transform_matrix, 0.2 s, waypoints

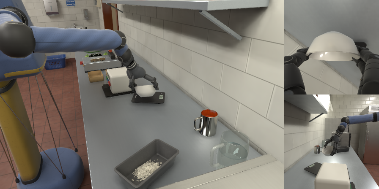R 754 -526 150, 48 15 -86, -68 68 -26, 114, tips 0 -66 177, 15 67 178, -15 74 178. Camera 401 -1579 639, 27 86 -43, 95 -31 -4
matrix: -0.547 -0.685 0.481 0.754 -0.716 0.681 0.155 -0.526 -0.434 -0.260 -0.863 0.150; gripper: 0.114; thumb: 0.000 -0.066 0.177; index: 0.015 0.067 0.178; middle: -0.015 0.074 0.178

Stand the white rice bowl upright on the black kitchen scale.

matrix: -0.525 -0.675 0.518 0.770 -0.635 0.716 0.290 -0.477 -0.567 -0.177 -0.804 0.140; gripper: 0.099; thumb: 0.000 -0.045 0.178; index: 0.015 0.045 0.178; middle: -0.015 0.054 0.180
